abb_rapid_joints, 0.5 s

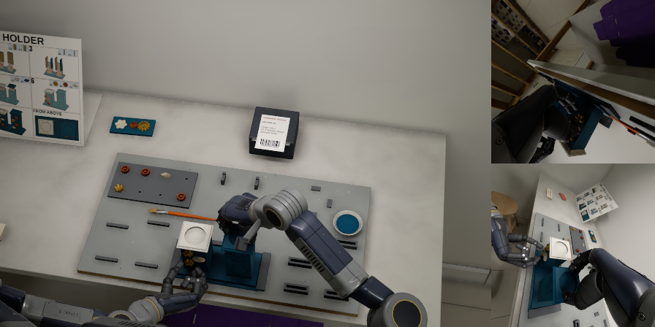R joints 35 87 -69 90 91 -73 -6, 508 -50 185, 1 1 -100, 50 87 1, 42, tips 15 18 124, 23 75 125, 6 75 125, -10 40 66, -21 39 59. L joints 52 73 -127 126 -27 -48 -17, 457 62 77, 100 -3 -3, 4 87 50, 25, tips 15 -27 124, 24 -66 125, 6 -67 125, -10 -40 65, -21 -39 60. Torso joints 487. Base. Camera -311 -239 1621, 57 12 -81, 18 -98 -2
T_ROB_R: MoveAbsJ [35.0,87.3,-69.5,90.2,90.8,-73.1,-5.7], vmax, fine, tool0;
T_ROB_R: g_MoveTo 41.5;
T_ROB_R: Set_thumb [15.0,18.3,123.7];
T_ROB_R: Set_index [23.4,74.7,125.3];
T_ROB_R: Set_middle [6.0,74.9,125.2];
T_ROB_R: Set_ring [-9.7,40.2,66.0];
T_ROB_R: Set_little [-21.2,39.0,59.3];
T_ROB_L: MoveAbsJ [51.9,72.9,-127.1,125.8,-26.9,-47.9,-17.4], vmax, fine, tool0;
T_ROB_L: g_MoveTo 24.7;
T_ROB_L: Set_thumb [14.9,-27.0,124.3];
T_ROB_L: Set_index [23.9,-66.5,125.0];
T_ROB_L: Set_middle [6.3,-66.9,125.4];
T_ROB_L: Set_ring [-9.5,-40.2,65.4];
T_ROB_L: Set_little [-21.0,-38.9,59.5];
Set_torso [486.7];
Set_base [0.0,0.0,0.0];

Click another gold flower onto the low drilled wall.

T_ROB_R: MoveAbsJ [35.3,86.5,-70.3,90.4,90.2,-72.9,-5.8], vmax, fine, tool0;
T_ROB_R: g_MoveTo 46.6;
T_ROB_R: Set_thumb [15.7,14.7,125.2];
T_ROB_R: Set_index [23.3,76.7,125.3];
T_ROB_R: Set_middle [7.0,75.9,125.2];
T_ROB_R: Set_little [-21.0,39.1,59.3];
T_ROB_L: MoveAbsJ [52.2,72.7,-127.6,126.3,-27.2,-48.5,-17.6], vmax, fine, tool0;
T_ROB_L: g_MoveTo 19.7;
T_ROB_L: Set_thumb [14.8,-31.4,124.3];
T_ROB_L: Set_index [23.9,-62.5,125.0];
T_ROB_L: Set_middle [6.3,-61.9,125.4];
T_ROB_L: Set_ring [-9.5,-40.3,66.0];
T_ROB_L: Set_little [-21.1,-38.8,58.7];
Set_base [0.0,0.1,0.0];
